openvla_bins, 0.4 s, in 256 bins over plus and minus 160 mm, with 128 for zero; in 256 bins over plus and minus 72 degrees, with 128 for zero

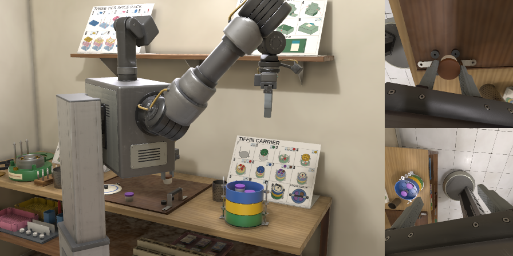R 237 -54 1341, 0 98 19, -20 19 -96, 110. L -113 217 1951, 0 98 19, 69 -14 71, 41. Camera 715, 0 -98 -19

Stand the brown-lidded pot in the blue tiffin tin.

128 128 128 128 128 128 255 194 116 97 128 107 125 72
